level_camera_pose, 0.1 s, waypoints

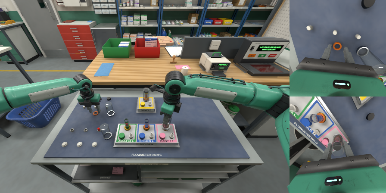R 110 449 348, 0 100 -1, 46 1 89, 39. L -308 532 474, 0 100 1, 100 0 0, 42. Base. Head 0 41. Camera 570, 0 66 75, 100 0 0
R527612337500600499546501589039 L423633368500600501600500500042 B500500500 E500500

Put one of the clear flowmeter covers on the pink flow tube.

R527614337500600499547501588033 L423633368501600501600499499042 B500499500 E499500
